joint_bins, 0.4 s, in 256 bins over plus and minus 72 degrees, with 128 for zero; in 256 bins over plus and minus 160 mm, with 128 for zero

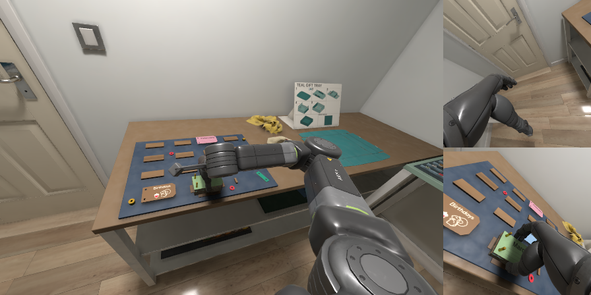R joints 85 62 -75 137 49 -100 88, 434 -254 48, 0 -5 -100, 93 -36 2, 58, tips 15 9 125, 24 82 125, 7 82 126, -10 42 56, -22 42 51. L joints 134 85 -79 105 92 -98 20, 404 450 289, 0 0 -100, -100 0 0, 96, tips 15 12 123, 21 -106 124, 4 -106 125, -13 -107 122, -28 -104 102. Torso joints 176. Base. Head -38 30. Camera 152 -54 469, 59 -53 -61, -60 -79 11

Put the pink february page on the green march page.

128 128 128 128 128 128 128 184 128 125 128 128 132 128 128 132 128 128 126 133 128 126 132 128 128 128 128 128 128 128 255 128 128 128 128 128 128 128 128 128 128 128 128 128 128 128 128 128 128 128 128 128
